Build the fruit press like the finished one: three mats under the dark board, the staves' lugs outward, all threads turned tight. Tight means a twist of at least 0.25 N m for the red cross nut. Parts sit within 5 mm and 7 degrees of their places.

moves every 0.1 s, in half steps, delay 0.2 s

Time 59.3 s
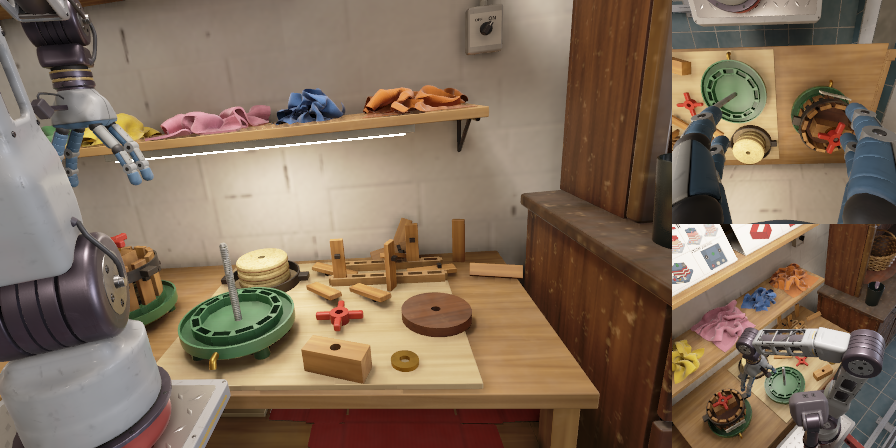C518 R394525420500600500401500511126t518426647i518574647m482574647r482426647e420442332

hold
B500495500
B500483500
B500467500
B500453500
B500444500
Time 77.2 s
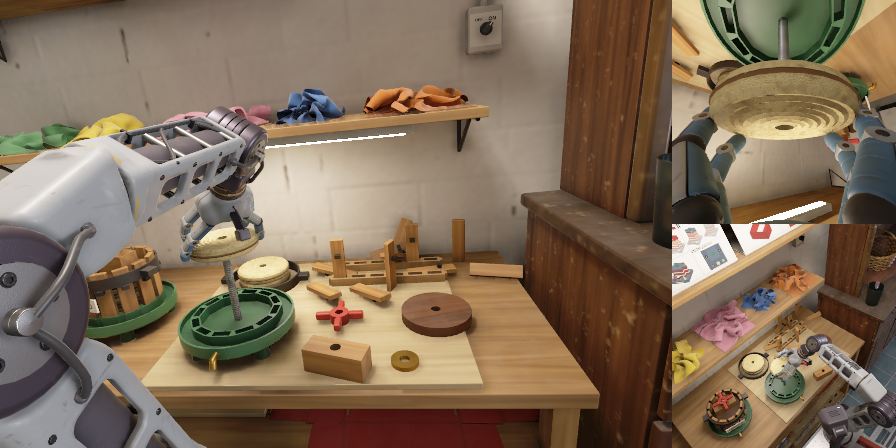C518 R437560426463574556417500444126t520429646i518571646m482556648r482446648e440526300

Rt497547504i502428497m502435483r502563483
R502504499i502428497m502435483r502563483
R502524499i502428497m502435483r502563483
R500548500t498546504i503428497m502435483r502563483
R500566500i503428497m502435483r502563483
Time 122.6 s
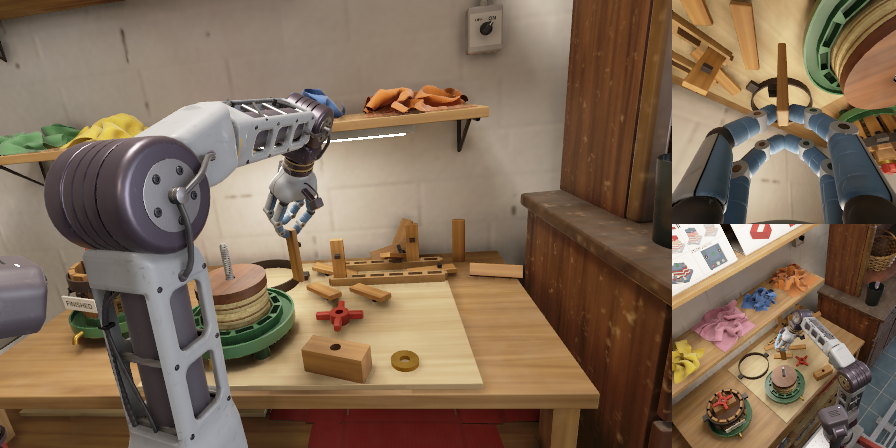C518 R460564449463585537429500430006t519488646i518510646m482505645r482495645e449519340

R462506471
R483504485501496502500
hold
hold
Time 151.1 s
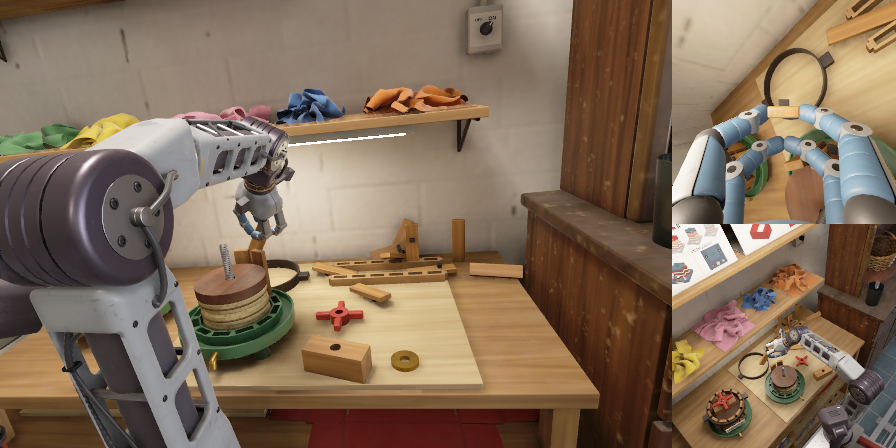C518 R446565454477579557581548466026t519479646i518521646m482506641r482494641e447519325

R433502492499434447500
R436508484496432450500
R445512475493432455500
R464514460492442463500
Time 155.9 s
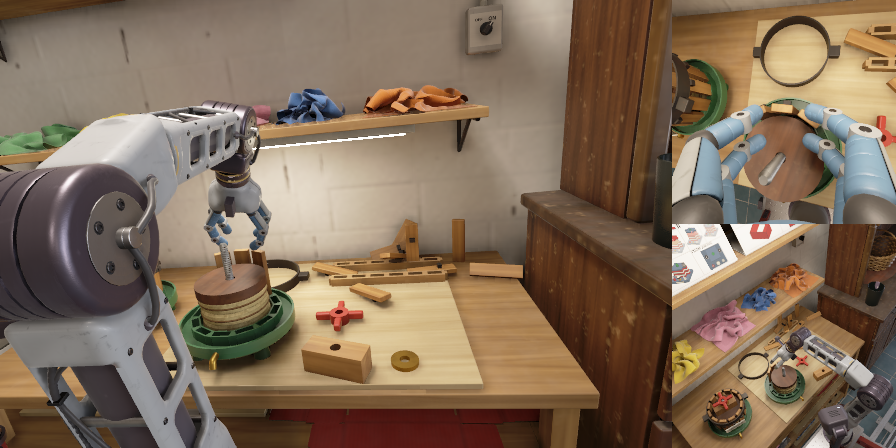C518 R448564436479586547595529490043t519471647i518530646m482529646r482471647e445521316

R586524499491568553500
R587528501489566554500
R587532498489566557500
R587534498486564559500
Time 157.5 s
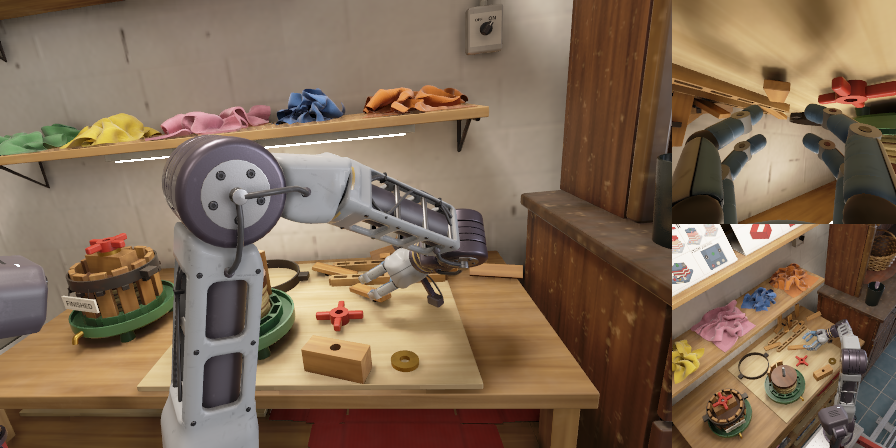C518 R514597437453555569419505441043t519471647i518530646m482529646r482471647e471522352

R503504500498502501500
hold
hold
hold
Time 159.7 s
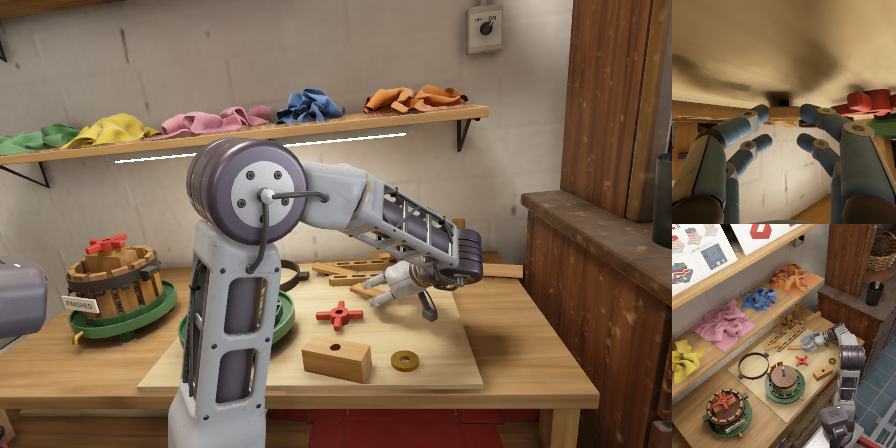C518 R512602442453555570417500444028t519479647i518523647m482519647r482481647e473522354

Rt500508497i500488496m500494497r500507497
Rt500516495i500479494m500485494r500515494
Rt500520492i500473490m500480490r500520490
Rm500485493
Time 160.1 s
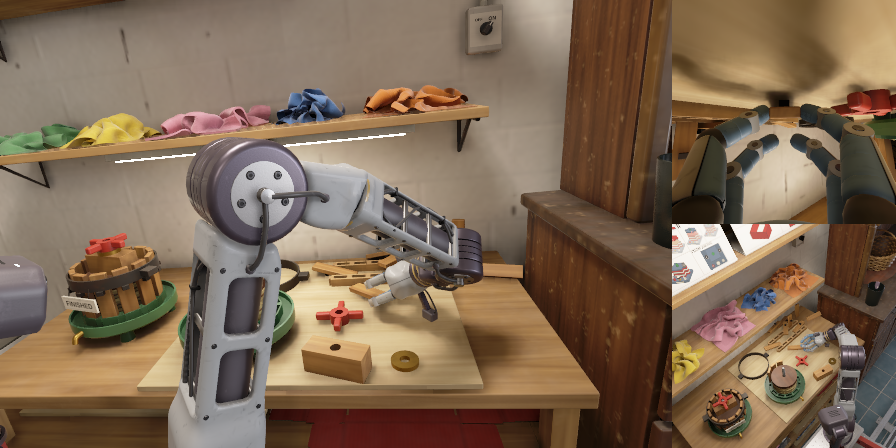C518 R512602442453555570417500444027t518480647i518523647m482511644r482490644e473522354

Ri500473490r500511495
R500498500t500518493
R500480500
R498460501502498499500
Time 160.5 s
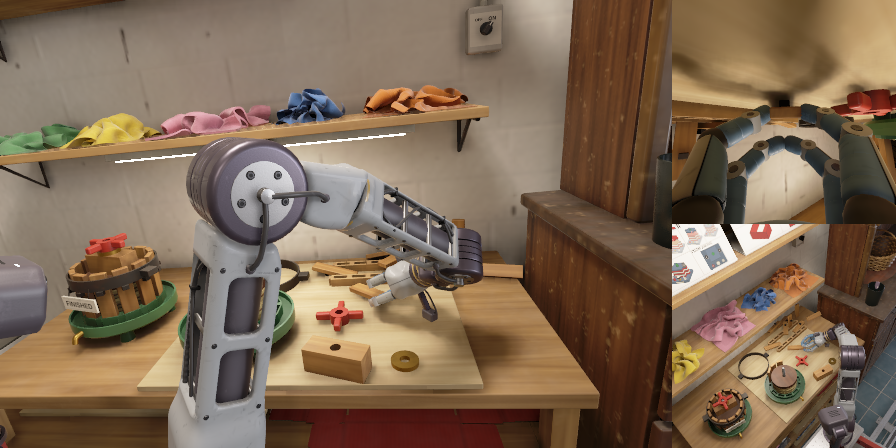C518 R512602442453555570417500444026t518481647i518523647m482506642r482495642e473522354

R482442506506490485500
R464432513512478470500
R441428518520464451500
R426432522528454438500
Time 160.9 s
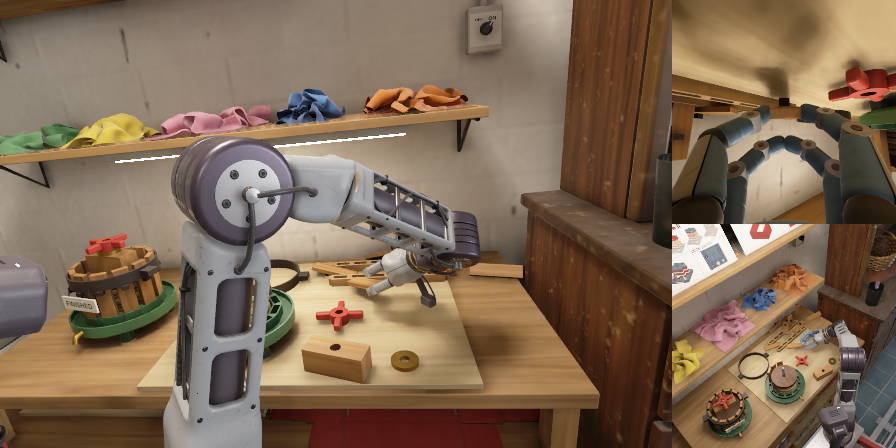C518 R509592443454556568422510439026t518481647i518523647m482506642r482495642e466521351

R416438522531446433500
R415444521531444433500
R414446516530442434500
R411448513531442435500
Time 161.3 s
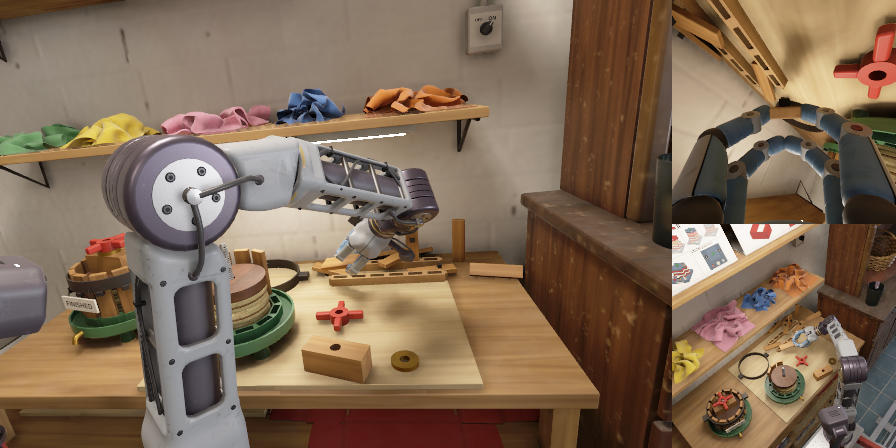C518 R493580447457563565461552424026t518481647i518523647m482506642r482495642e454519344

R411450509531440435500
R410454505529438437500
R410456499529436439500
R411460496527434441500
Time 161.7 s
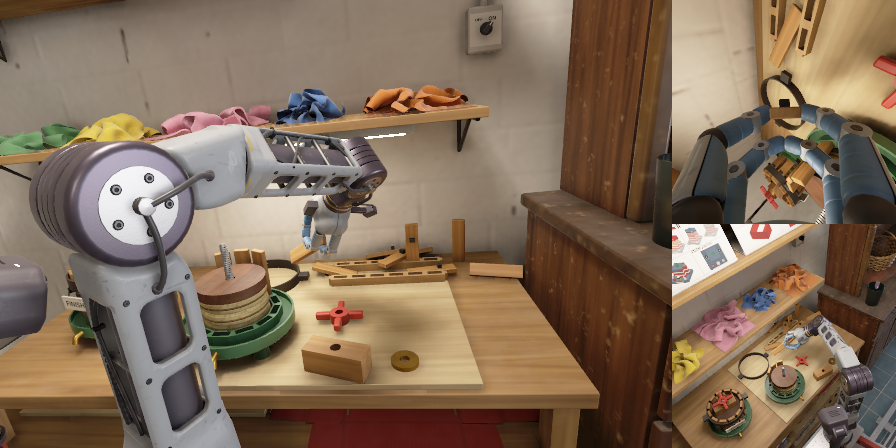C518 R475570449461569561523572434026t518481647i518523647m482506642r482495642e445519334

R408464493527434441500
R407468491526432442500
R407476489523432444500
R407484489519430447500
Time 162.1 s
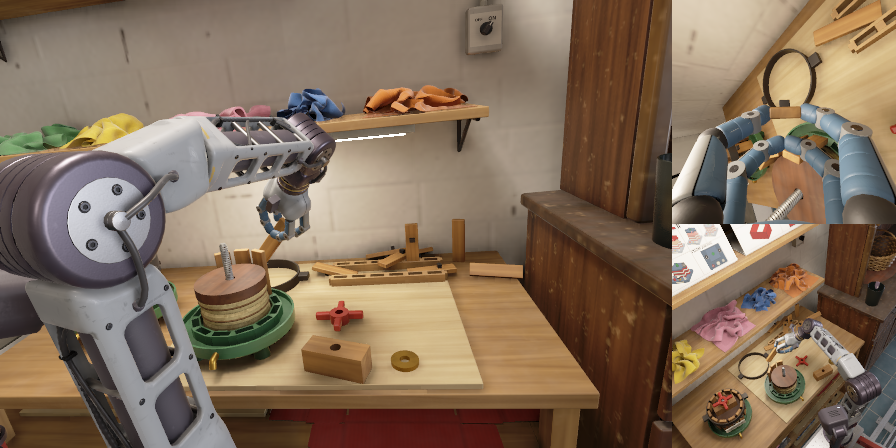C518 R456562447464574557575559471026t518481647i518523647m482506642r482495642e443520325

R407492489516428449500
R408500486515428451500
R409508485511428453500
R412514485508426458500
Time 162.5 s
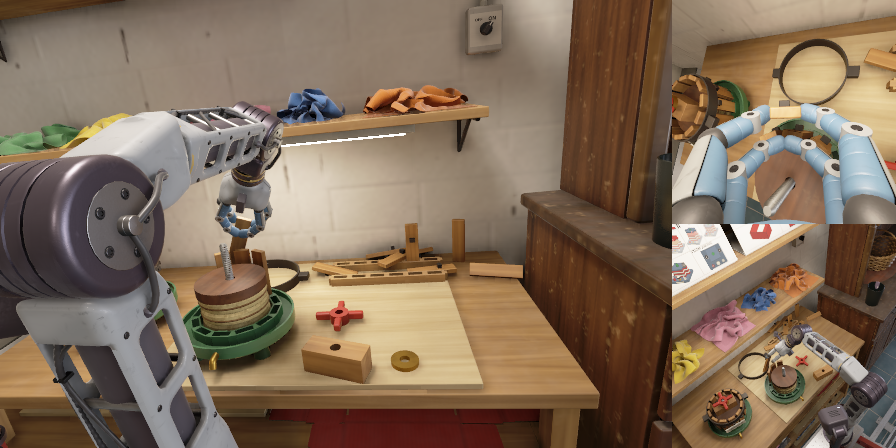C518 R438561444466581549594527520026t518481647i518523647m482506642r482495642e447520322

R418522483505426461500
R429524477503428465500
R455526469501438472500
R487526464500454480500
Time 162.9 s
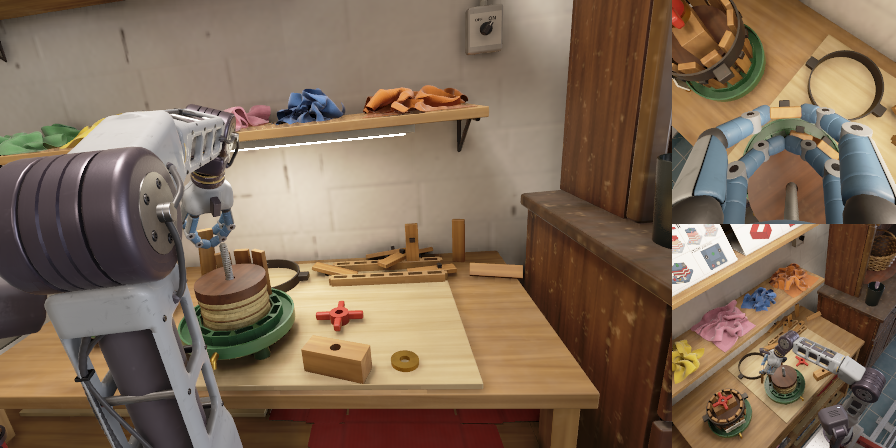C518 R421565440469588536575499566026t518481647i518523647m482506642r482495642e450519325

R516518462500474490500
R533510467
R527504479
hold
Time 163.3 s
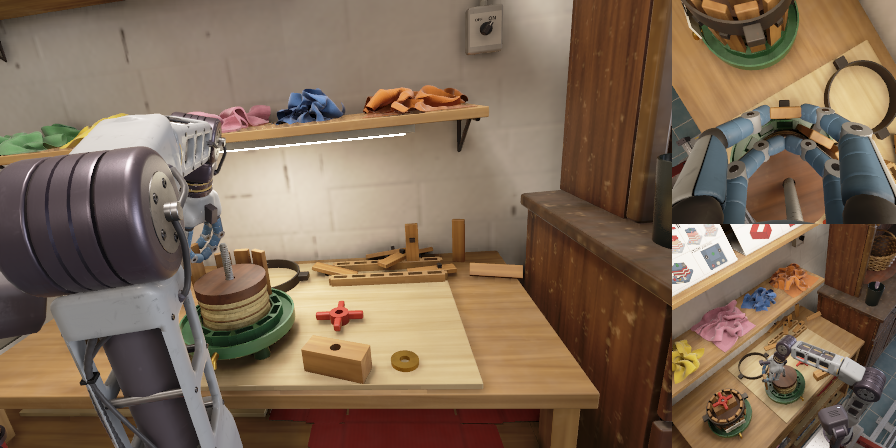C518 R423569433471591529558493581026t518481647i518523647m482506642r482495642e451520322

hold
hold
hold
R505504496502502499500
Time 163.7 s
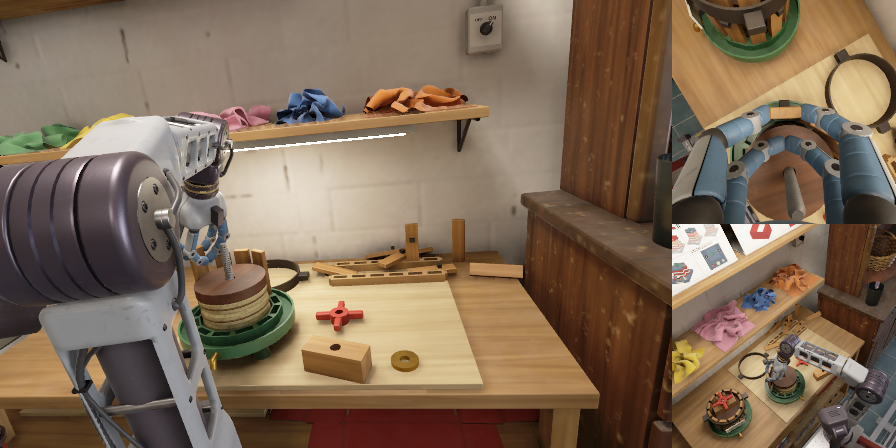C518 R424569432470591529559493581026t518481647i518523647m482506642r482495642e450520321

R508508491503504498500
R507508492504504499500
hold
R500502500
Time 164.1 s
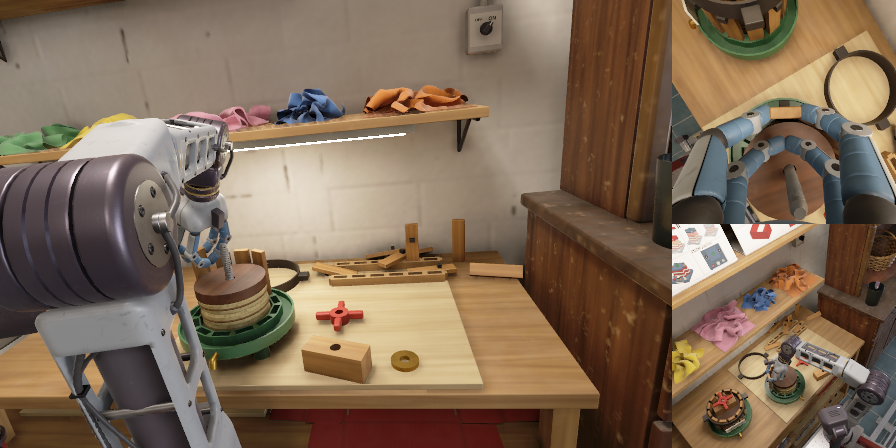C518 R425570431472591531560491580026t518481647i518523647m482506642r482495642e451521318

R500504500
R500506500
R500508500
hold
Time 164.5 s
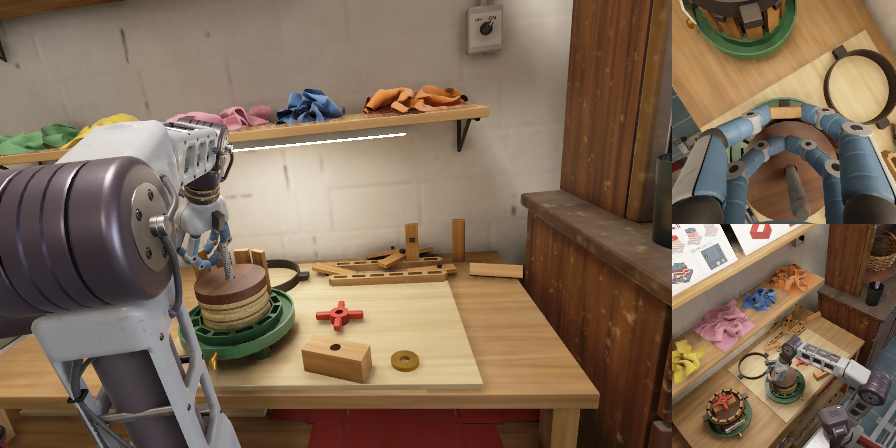C518 R425571431472591531560491579026t518481647i518523647m482506642r482495642e451521318

hold
hold
R501506502
R501512502i500473489
R501514502
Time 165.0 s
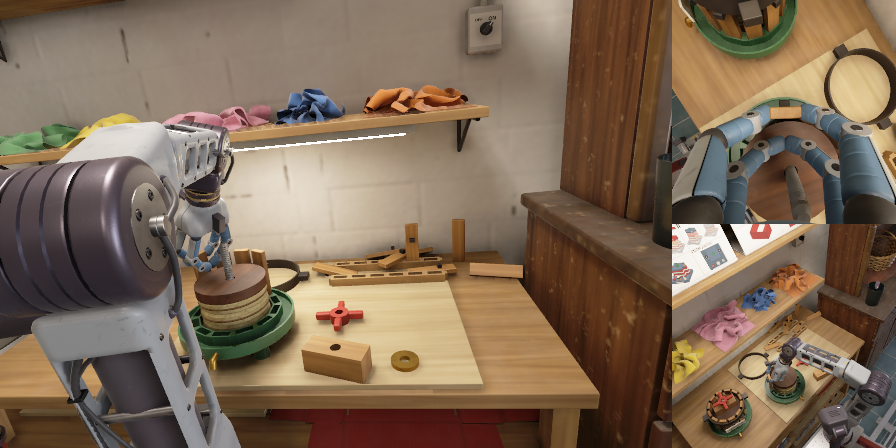C518 R425572431472591532560491579026t518481647i518523647m482506642r482495642e451521318

R500512500
hold
hold
R500500500
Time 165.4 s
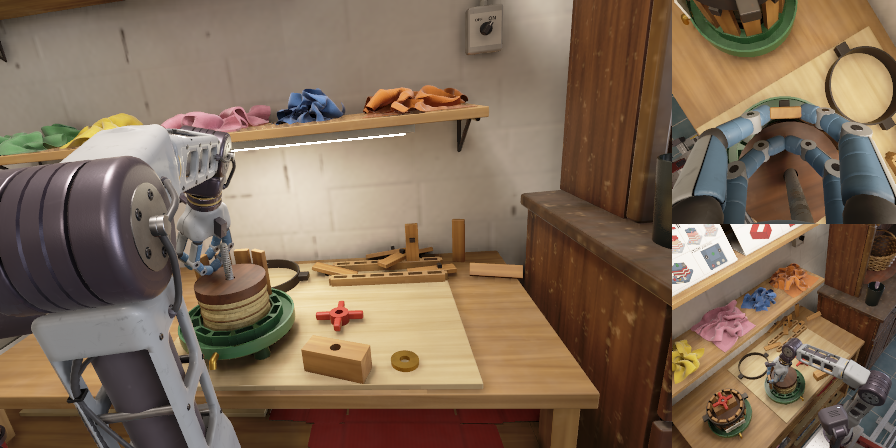C518 R425574431472591531560491579026t518481647i518523647m482506642r482495642e451521318

hold
Rt500513495i500479492m500492496r500508496
Rt500505499i500493498m500497499r500503499
Rt500499500i500501500m500501500r500499500
hold
Rm500501500r500499500
Rt500500499i500501500r500499500
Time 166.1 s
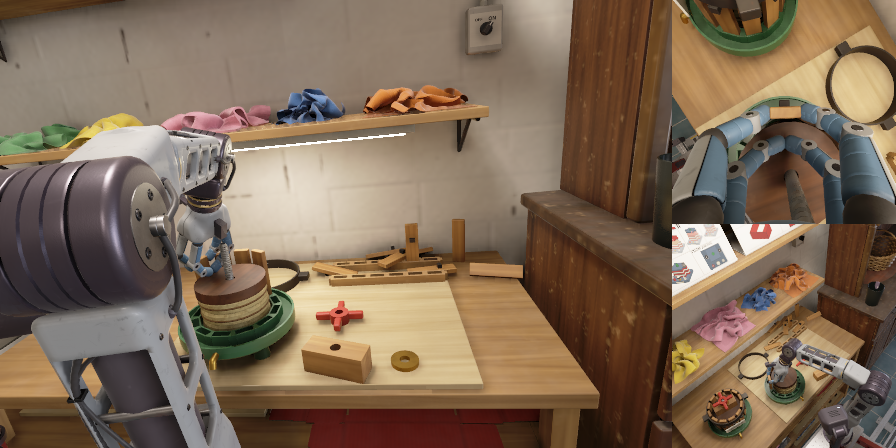C518 R425575431472591531560491579030t518479647i518525647m482508643r482493643e451521318

Rt500497500i500503500m500503500r500497500
Rt500493500i500506500m500510502r500490502
Rt500491500i500508500m500517503r500482503
Rt500494500m500516503r500483503
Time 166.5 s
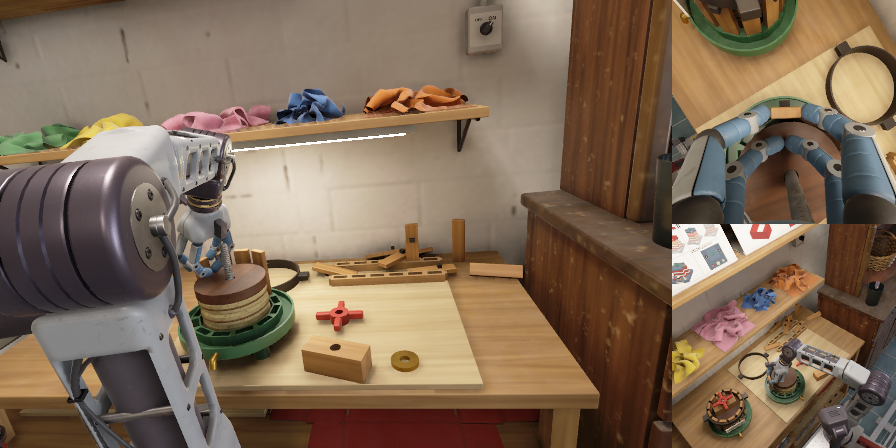C518 R425575431472591531560491579036t518476647i518527647m482511643r482490643e451521318

Rt500498500i500503499m500512502r500487502
Rm500507501r500489502
R500498500r500489502
R499476498r500489502
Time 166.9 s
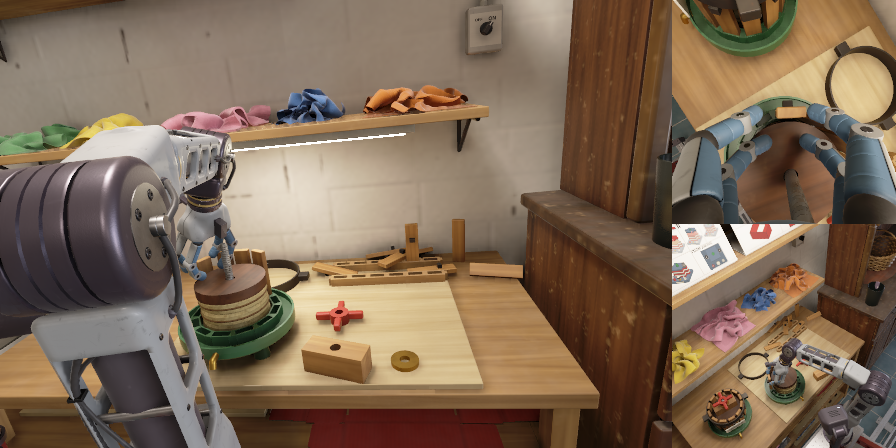C518 R425574431472591532560491579046t518470647i518533647m482527646r482477645e451521318

R502450499i500499500r500490501
R516426505502506499500r500499500
R538420516504516499500i500498501r500503500
R566434530507526499500i500497501r500505500
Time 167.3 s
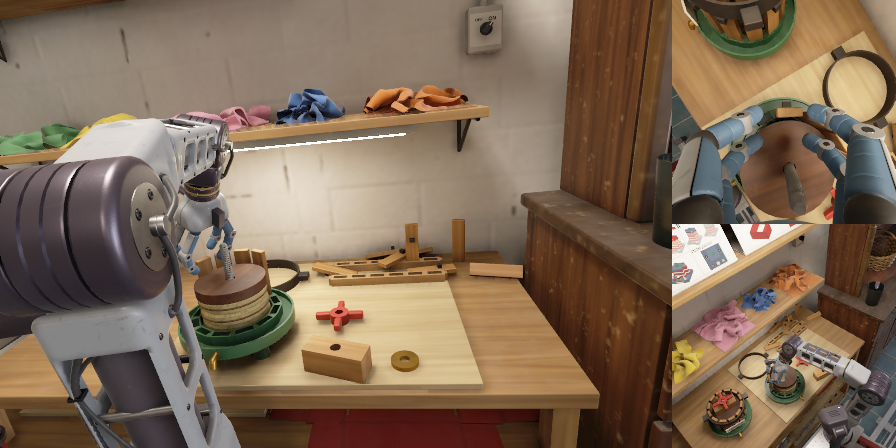C518 R427565431472591532561491579046t518471647i518532646m482528646r482466647e450521319

R590456541512532499500i500497500
R604478546513534497500
R607492546514534499500
R610504546517534499500
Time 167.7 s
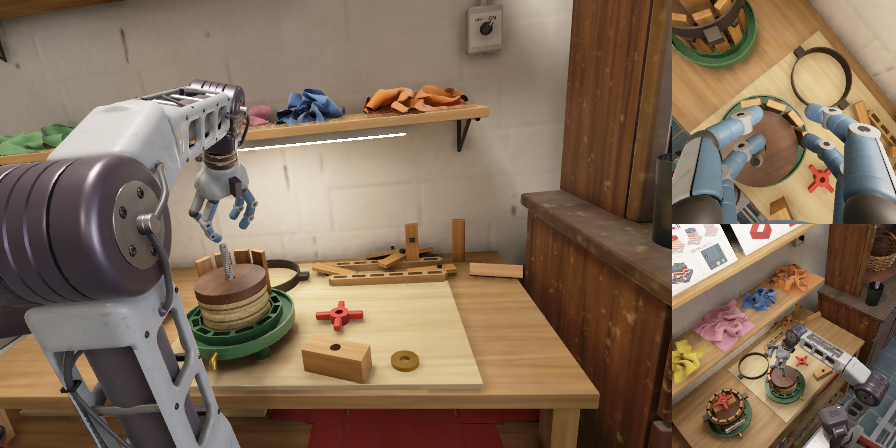C518 R443555439480588543576486564043t518471647i518529647m482528646r482471647e447520321

R610512546520532500500
R610518543520528497500
R610524541520526497500
R609526539523526497500
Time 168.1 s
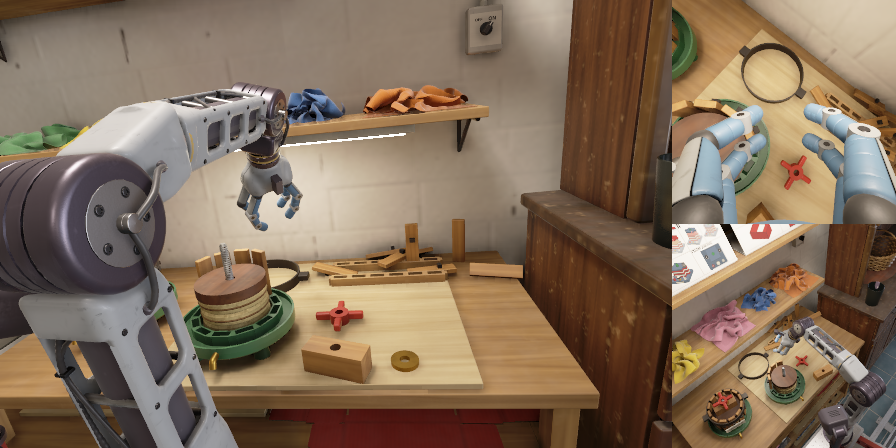C518 R465556448491582557587479544043t518471647i518529647m482528646r482471647e445520324

R611530538523524497500
R610532536523522497500
R610536536522522498500
R608538538520522500500
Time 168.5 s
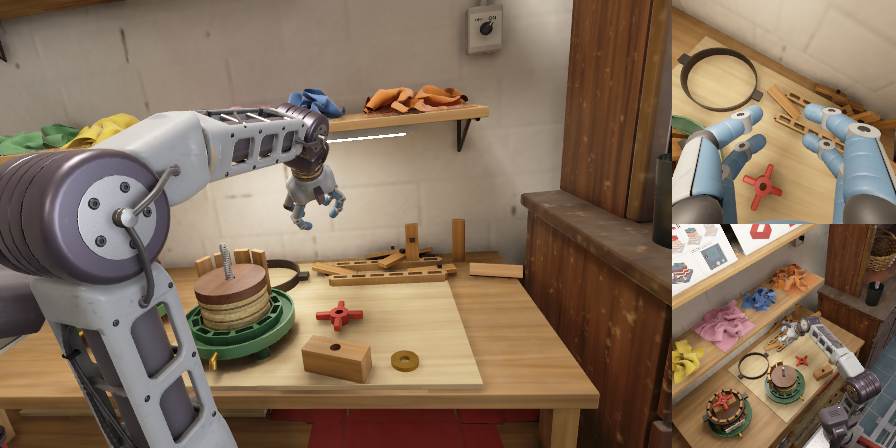C518 R488561457502572569593473526043t518471647i518529647m482528646r482471647e444519330

R610538536518522501500
R610536536518522501500
R608534538518522504500
R606536539518522506500
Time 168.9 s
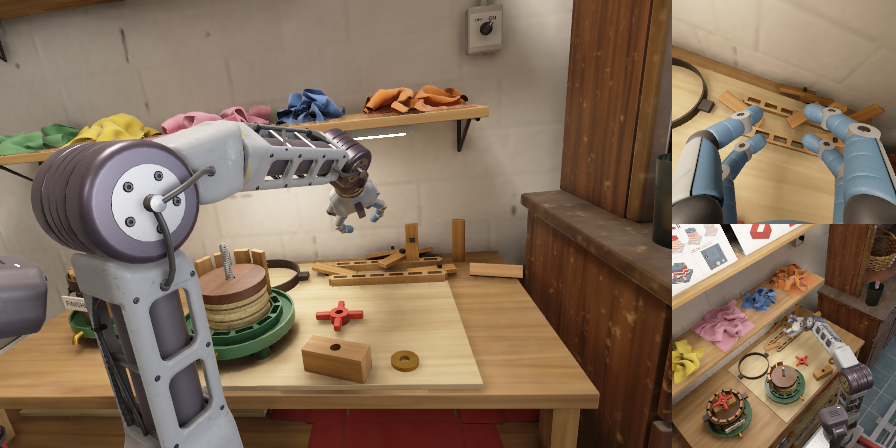C518 R510568465512563577596472508043t518471647i518529647m482528646r482471647e449519340

R606534539515522509500
R606532539513522510500
R608530540513524513500
R608532540514524515500
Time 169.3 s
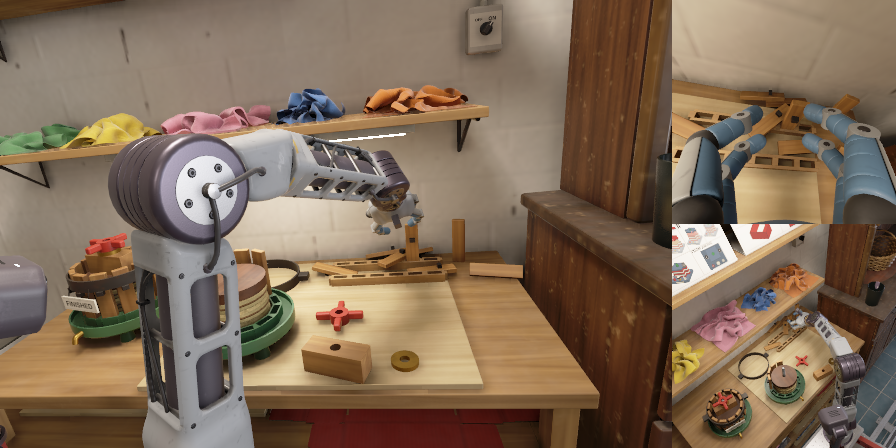C518 R532575473520556581597478491043t518471647i518529647m482528646r482471647e460520352

R606532542512524516500
R606534542512524516500
R599536542511524517500
R580538534509520515500
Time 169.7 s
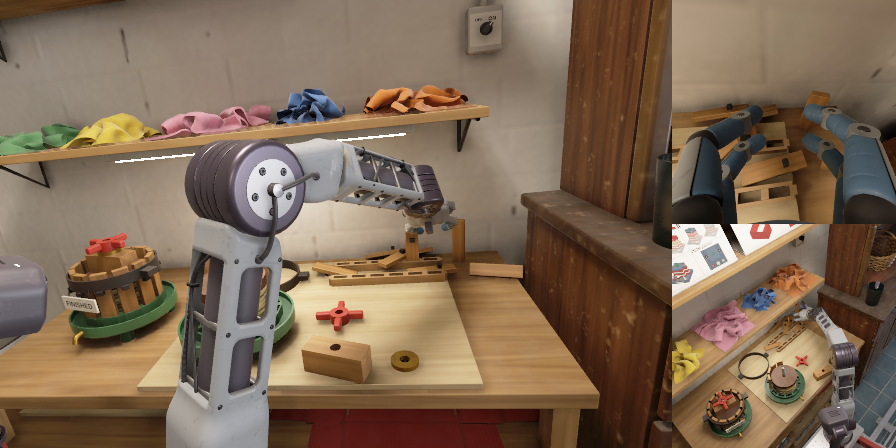C518 R554581481528551581596491473043t518471647i518529647m482528646r482471647e474525365

R557534524507514509500
R530520512504508505500
R511508504
hold
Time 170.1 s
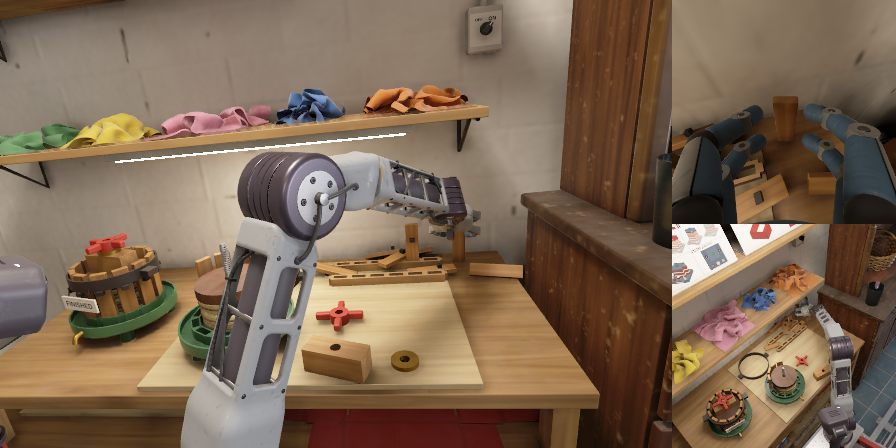C518 R567588487532550580593500463043t518471647i518529647m482528646r482471647e483530373

hold
R501502512503502500500
R504508525503504500500
R506514531501504502500
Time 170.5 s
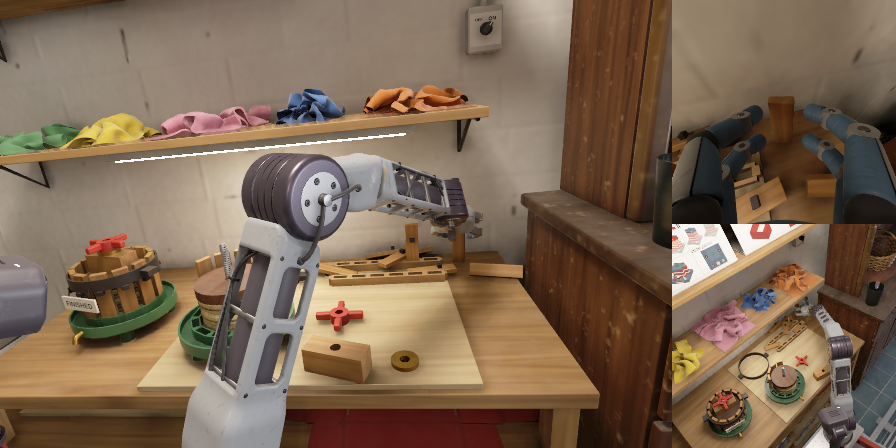C518 R567588488533550580593500462043t518471647i518529647m482528646r482471647e483530373

R507514525
R505508513
hold
R500500500
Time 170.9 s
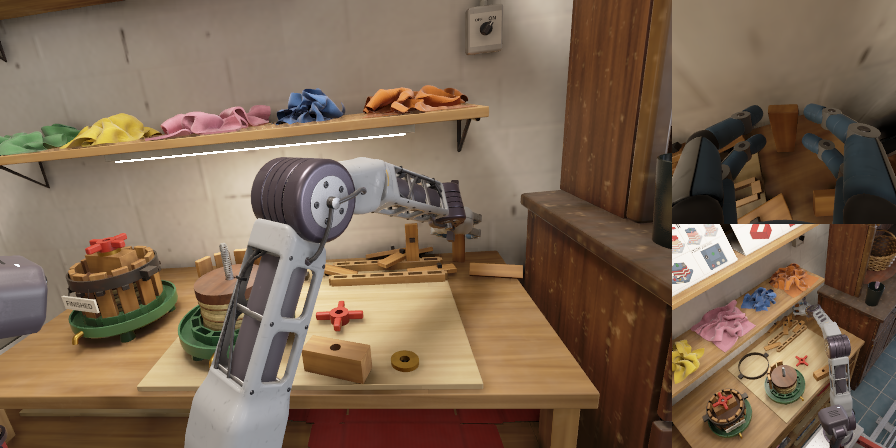C518 R569590492534549580592501461043t518471647i518529647m482528646r482471647e486533377

hold
Rt500502500i500498500m500499500r500503500
Rt500506500i500495500m500495500r500506500
Rt500509500i500492500m500492500r500509500
Rt500511500i500489500m500490500r500511500
Rt500506500i500489500m500489500r500506500
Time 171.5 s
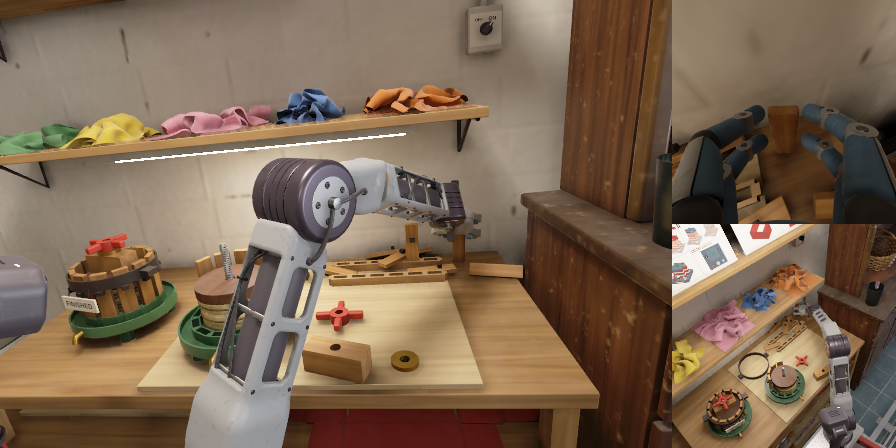C518 R569590492534549580592501461033t518476647i518525647m482525646r482476647e486533377

Rt500500499i500500499m500496500r500506499
Ri500501499m500496500r500505499
Rt500508498i500491497m500496499r500506498
Rt500514496i500481495m500488495r500513495
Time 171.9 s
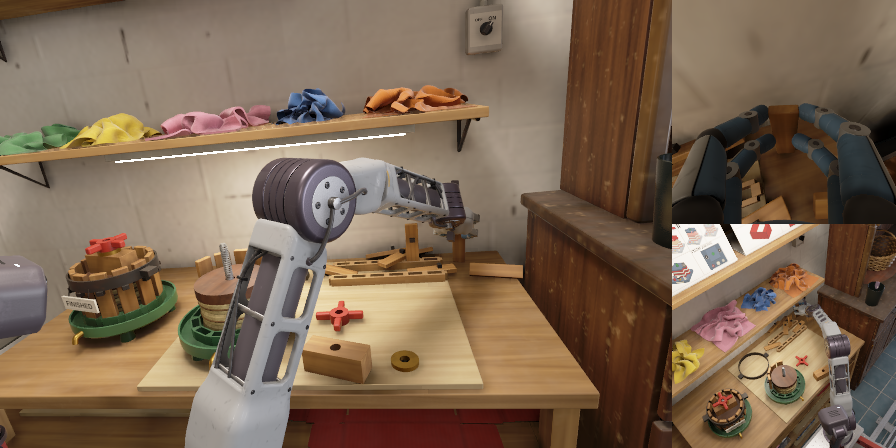C518 R569590492534549580592501461030t518477647i518524647m482517646r482484646e486533377

Rt500519494i500473490m500481491r500520491
Rt500519493i500472489m500483492r500518492
Rr500511494
R500498500m500489495
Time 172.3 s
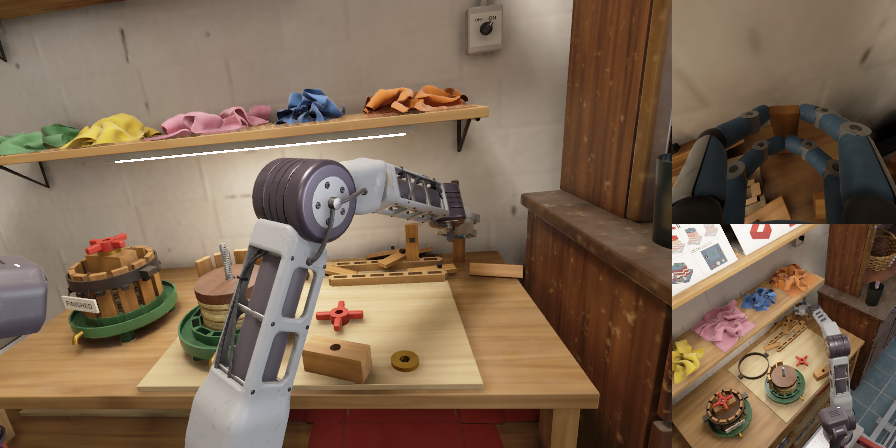C518 R569590492534549580592501461026t518480647i518522647m482507642r482495642e486533377

R497482492i500473489r500510495
R494464482499500498500
R492452473495498494500
R488452469489494486500
R483460462477484470500
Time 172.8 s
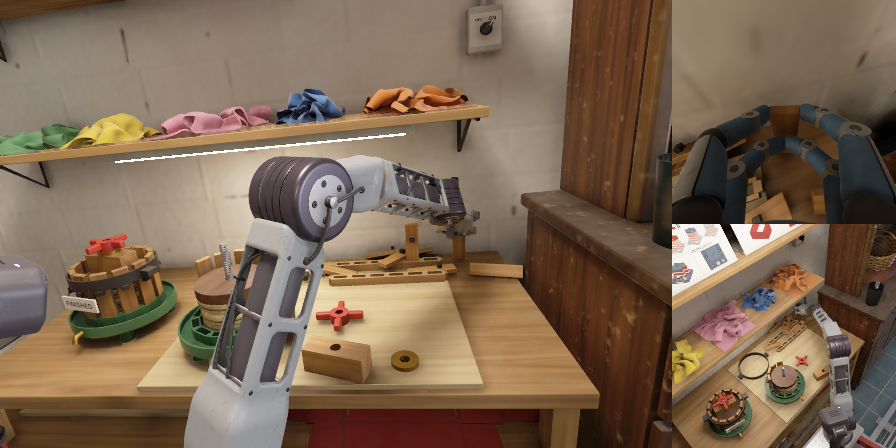C518 R568586490534550580592500461026t518480647i518522647m482506642r482495642e483530374

R480470458464476454500
R477480457456470443500
R477486457452466441500
R478490456446462441500
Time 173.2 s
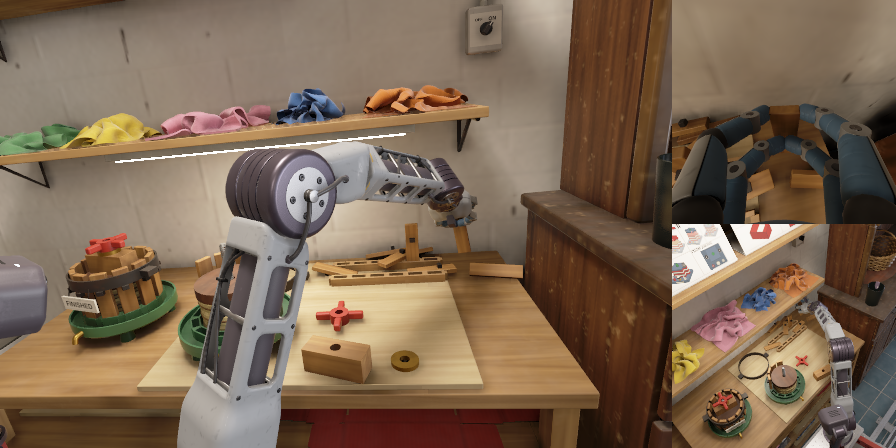C518 R565579482537555574592471475026t518480647i518522647m482506642r482495642e477526368

R477494454442460442500
R476496456439456441500
R477496457437454442500
R477498457437454445500
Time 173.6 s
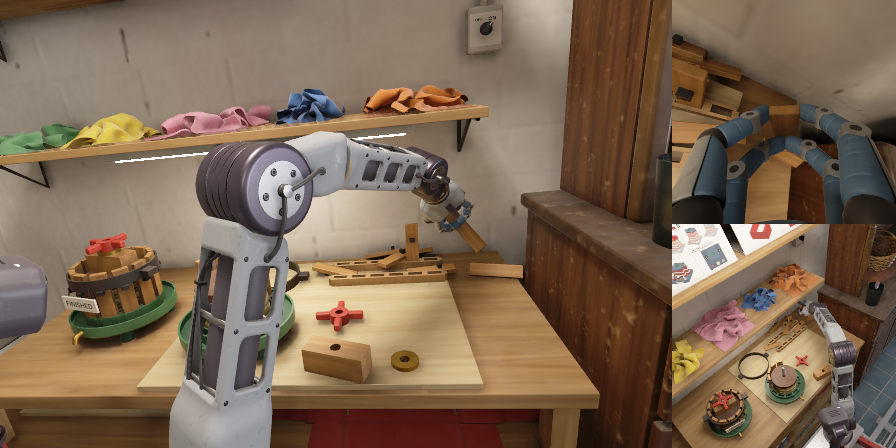C518 R560577473544564563573434517026t518480647i518522647m482506642r482495642e470524363

R477498457435452449500
R477498454433450453500
R477498457433450456500
R477498457432450459500
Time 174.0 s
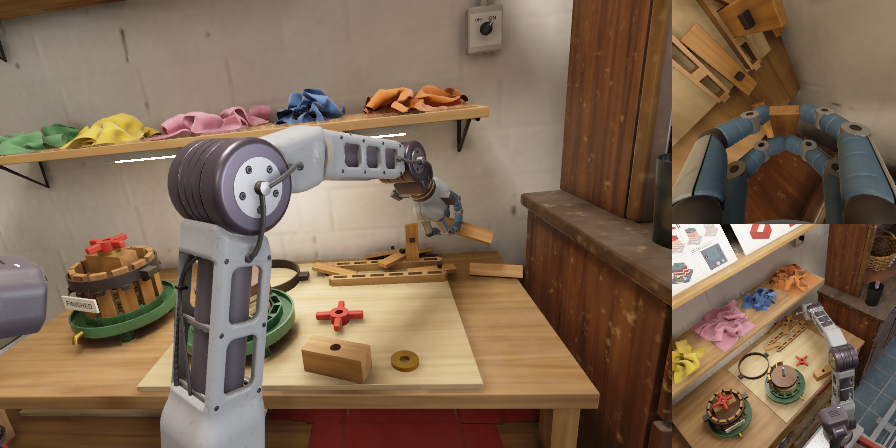C518 R556577463551571548531432567026t518480647i518522647m482506642r482495642e465522360

R477500457429448461500
R478500456427448465500
R477498457427448468500
R477500457427448471500
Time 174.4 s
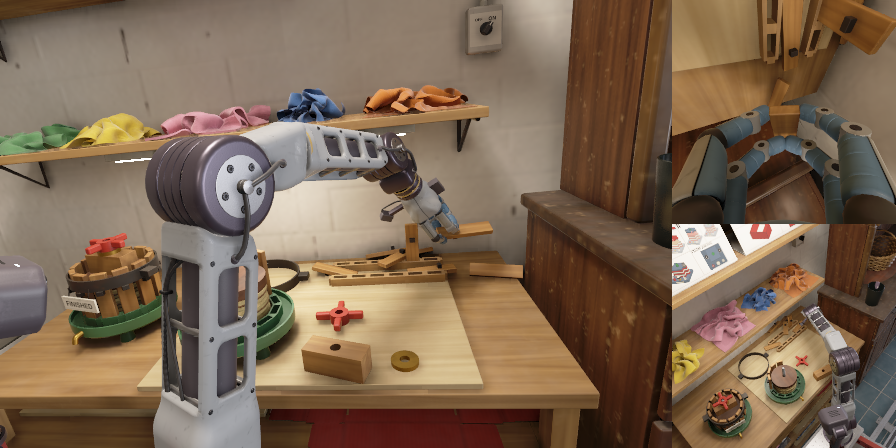C518 R551577454558575532486471594026t518480647i518522647m482506642r482495642e461521357

R477500457425446475500
R478500456424448478500
R477500457421448480500
R477500457421448483500
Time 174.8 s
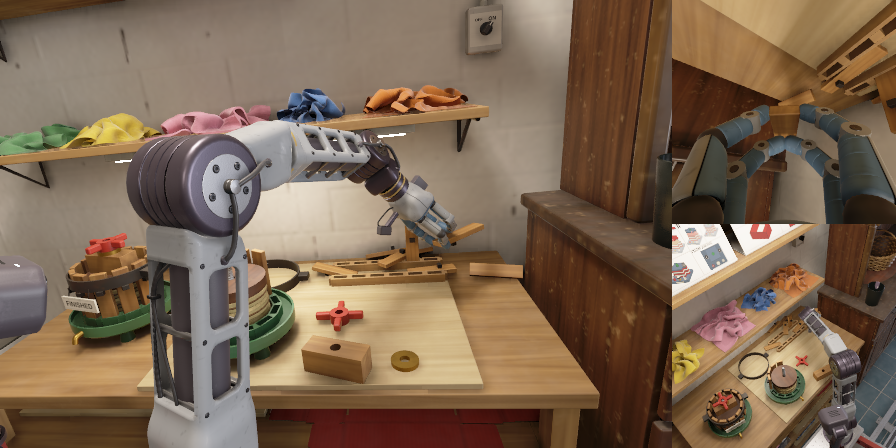C518 R547576444564575516450525583026t518480647i518522647m482506642r482495642e458520354

R477500457420448489500
R478500456420450492500
R477500457419450494500
R477500457418452498500
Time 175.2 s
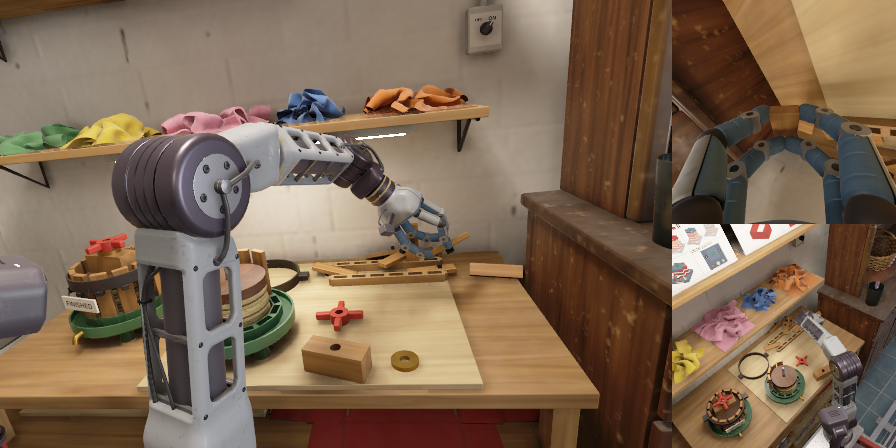C518 R542576435569572499433566534026t518480647i518522647m482506642r482495642e456520353

R477502457416454500500
R478504456416454502500
R478504456415456508500
R478506456415458511500
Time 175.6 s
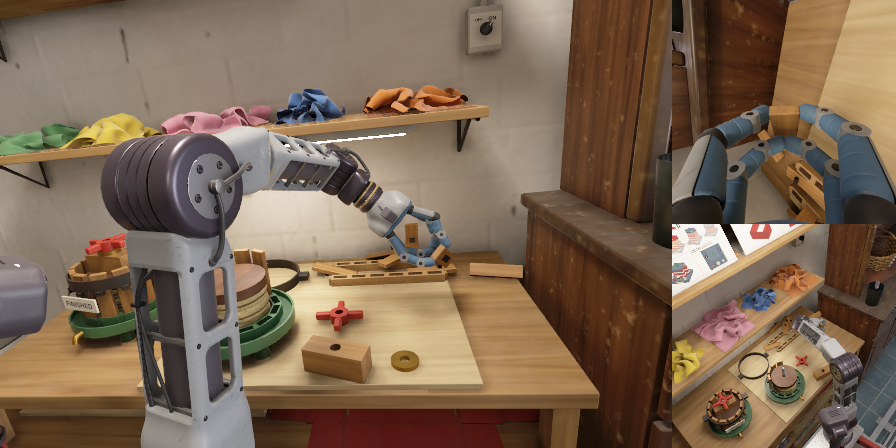C518 R538576425574565483433568470026t518480647i518522647m482506642r482495642e454519351

R478510459416460512500
R478518459420464514500
R482528464427470514500
R488540474450480511500
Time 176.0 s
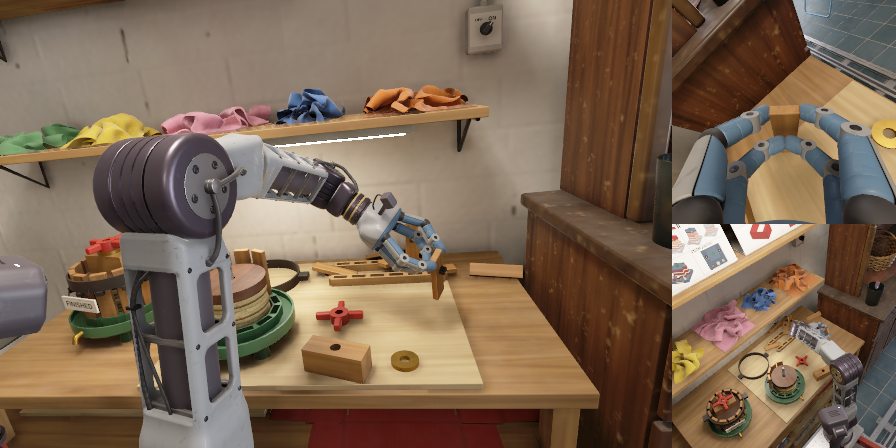C518 R534578416577556469446530421026t518480647i518522647m482506642r482495642e453519351

R495548487474490505500
R496542495
R500530500
R500514500
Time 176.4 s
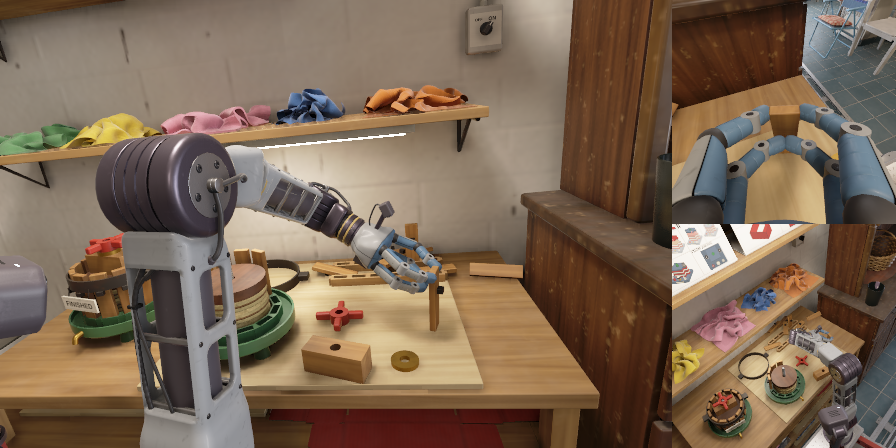C518 R531586411578550462456500410026t518480647i518522647m482506642r482495642e454520353

hold
hold
R501506502
R501506502500500503500
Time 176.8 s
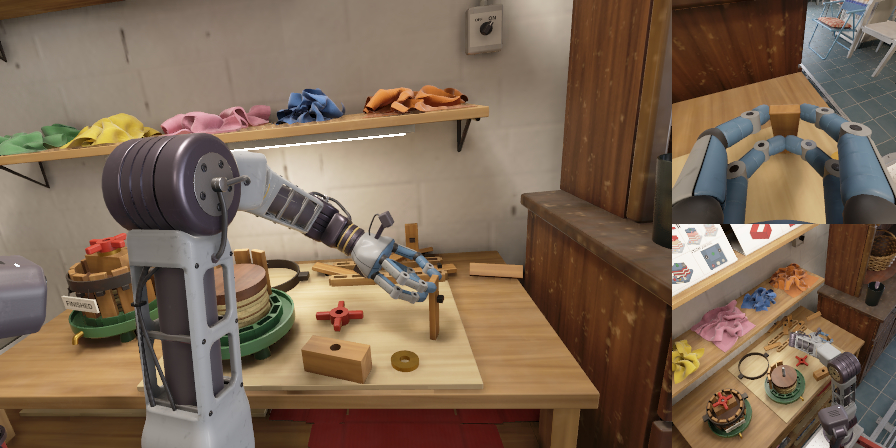C518 R531587411578549462456500410026t518480647i518522647m482506642r482495642e454520354

R508508501501500512500
R517512499504500518500
R514508499503500513500
R506504501501500507500
R501502502
